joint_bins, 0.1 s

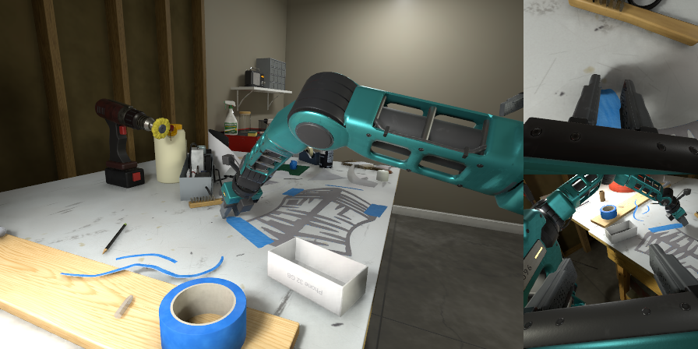R joints 56 29 -8 129 -66 84 -8, 287 -62 308, -8 95 -30, 99 11 8, 94. L joints -64 131 28 68 -80 21 32, 641 498 18, 66 15 -74, 22 -98 0, 28. Torso joints 163. Camera -122 661 315, 92 -31 -24, -31 -95 2

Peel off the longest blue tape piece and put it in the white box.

128 128 128 128 128 128 128 255 128 128 128 128 128 128 128 0 128
